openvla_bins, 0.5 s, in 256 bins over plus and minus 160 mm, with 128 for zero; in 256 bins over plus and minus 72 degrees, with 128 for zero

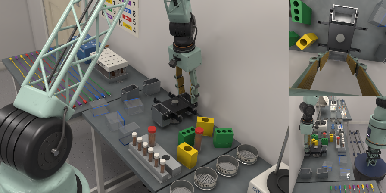R 192 -12 1501, 14 77 62, -58 -45 69, 75. Camera 913, 1 -84 -54

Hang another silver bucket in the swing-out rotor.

128 128 127 128 128 128 129
